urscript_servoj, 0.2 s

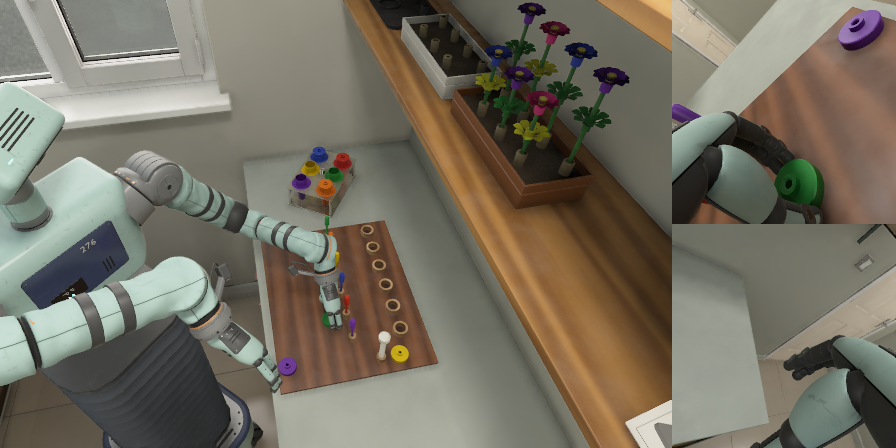R joints 126 34 -99 95 -115 80 -113, 481 38 363, 0 0 -100, 100 0 0, 81, tips 13 -10 103, 18 89 104, 3 90 105. L joints 4 33 7 99 79 -85 -10, 421 357 22, 0 0 -100, -83 56 0, 40, tips 13 -11 105, 18 -64 106, 4 -64 106. Torso joints 339. Base. Camera 782 -175 1096, -37 57 -74, 83 55 1
servoj([2.2018, 0.5983, -1.7260, 1.6606, -2.0097, 1.3885, -1.9786]) # right
rq_move(0) # right
set_thumb([0.013, -0.010, 0.103]) # right
set_index([0.018, 0.089, 0.104]) # right
set_middle([0.003, 0.090, 0.105]) # right
servoj([0.0686, 0.5792, 0.1172, 1.7334, 1.3721, -1.4871, -0.1667]) # left
rq_move(128) # left
set_thumb([0.013, -0.011, 0.105]) # left
set_index([0.018, -0.064, 0.106]) # left
set_middle([0.004, -0.064, 0.106]) # left
set_torso([0.339])
set_base([0.000, 0.000, 0.0000])

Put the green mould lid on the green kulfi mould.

servoj([0.0692, 0.5815, 0.1174, 1.7355, 1.3740, -1.4895, -0.1631]) # left
rq_move(175) # left
set_thumb([0.013, -0.019, 0.104]) # left
set_index([0.018, -0.057, 0.104]) # left
set_middle([0.004, -0.061, 0.104]) # left
set_base([0.000, 0.000, -0.0002])
